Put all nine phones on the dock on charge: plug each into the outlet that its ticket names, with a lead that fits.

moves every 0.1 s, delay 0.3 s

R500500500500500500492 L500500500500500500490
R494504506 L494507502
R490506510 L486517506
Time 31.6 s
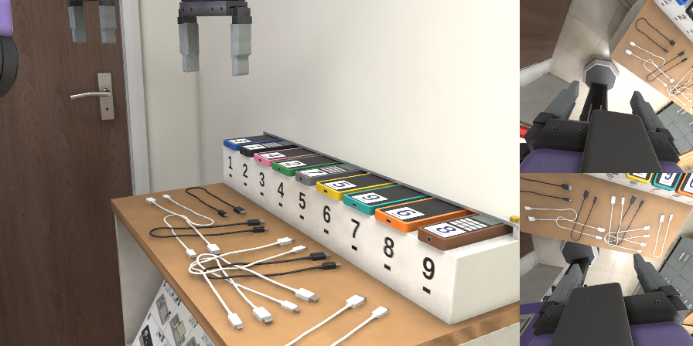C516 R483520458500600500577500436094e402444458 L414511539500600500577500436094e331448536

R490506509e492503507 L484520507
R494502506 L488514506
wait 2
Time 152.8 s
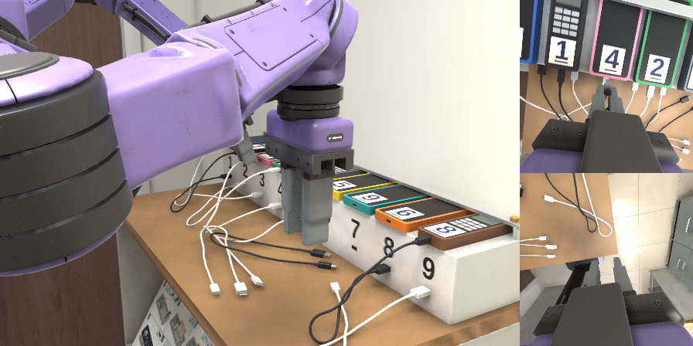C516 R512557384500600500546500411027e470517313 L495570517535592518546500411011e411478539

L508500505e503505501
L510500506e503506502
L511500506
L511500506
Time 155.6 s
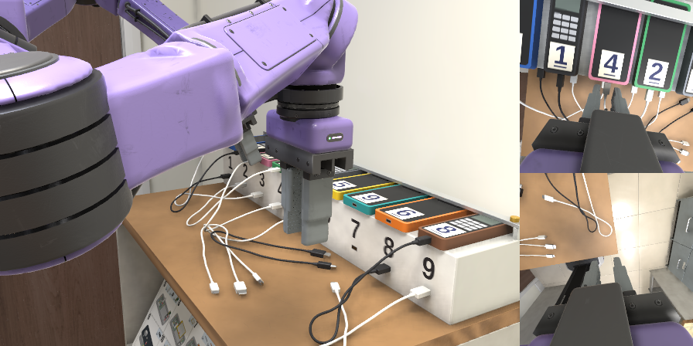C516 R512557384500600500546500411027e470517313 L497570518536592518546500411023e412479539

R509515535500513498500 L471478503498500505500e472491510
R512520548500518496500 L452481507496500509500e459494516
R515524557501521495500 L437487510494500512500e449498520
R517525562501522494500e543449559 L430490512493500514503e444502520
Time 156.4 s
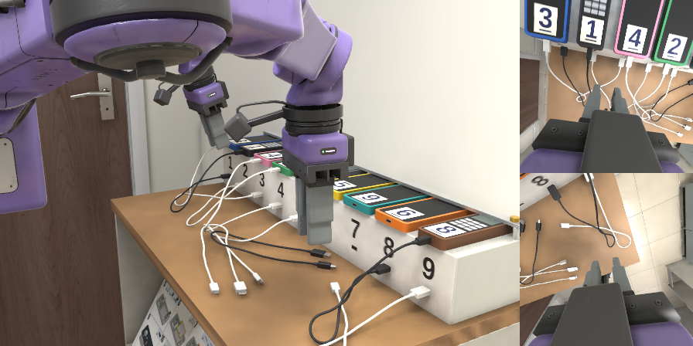C516 R518567407505600498518497402024e489489335 L475562521523597512546500411026e389476547

R515526563502523494500e522498573 L440492508494500513500e450522507
R514525560502522495500 L453494506495500510500e461524506
R512521551502519495500 L469497503497500507500e476520504
R510518541502515496500 Le489511502
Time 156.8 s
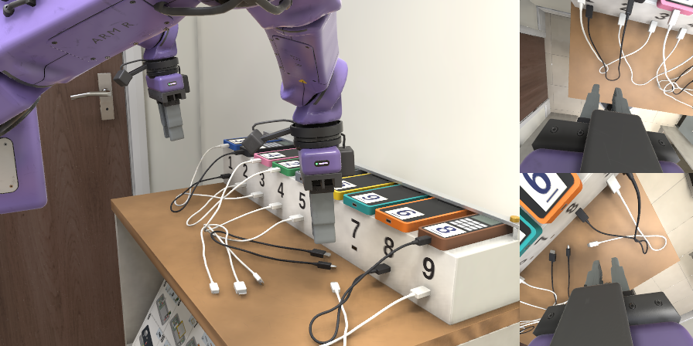C516 R524576428510599496491497400020e499485361 L451559524508600503546499411026e368483551

R507512527502510497500 L494499500
R504506514
hold
hold
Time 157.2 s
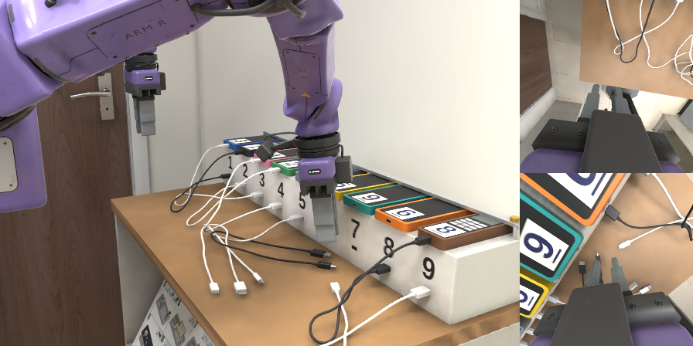C516 R528583445514599494470499405020e501487378 L441558525501600500546499411026e362488552

hold
hold
hold
hold
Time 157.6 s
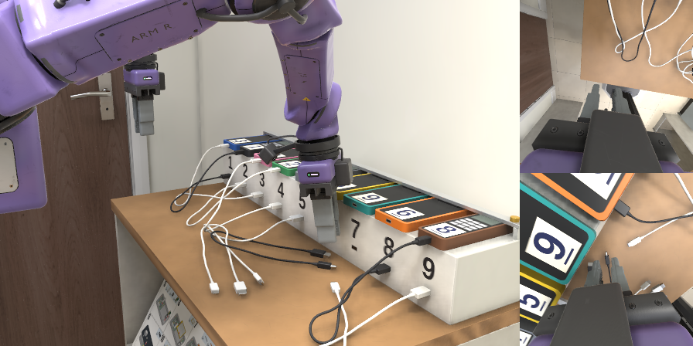C516 R528584447515599495467500406020e501487380 L441557525500600500546500411026e362488552

R501500500
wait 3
R496510501500501500500
R493520502499502500500
R491527503499503500500
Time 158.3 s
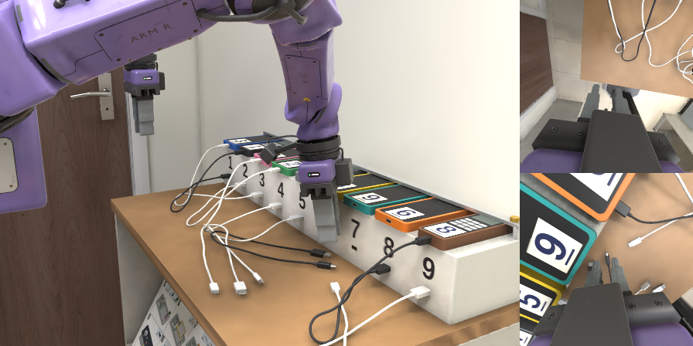C516 R529584447515599495467500406020e501487380 L441557525500600500546500411026e362488552

R492527503
R494524502e503512508
R497519501
R499512500
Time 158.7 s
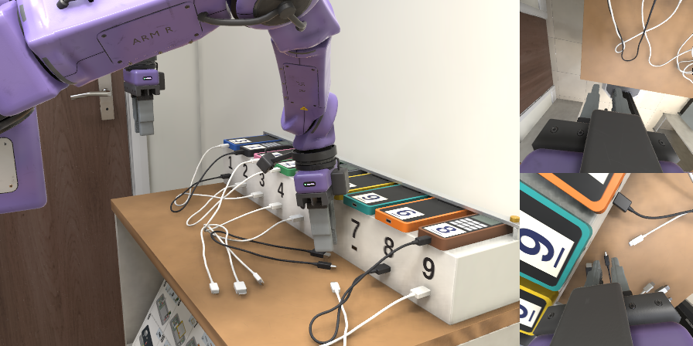C516 R526591448515599494465499406020e502490384 L441557525500600500546500411026e362488552

hold
hold
R500500500500500500480
hold
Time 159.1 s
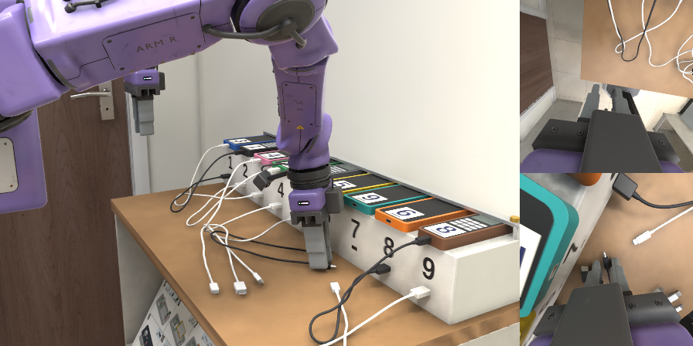C516 R525597448515599494464499407020e503493385 L441557525500600500546500411026e362488552

hold
hold
hold
hold
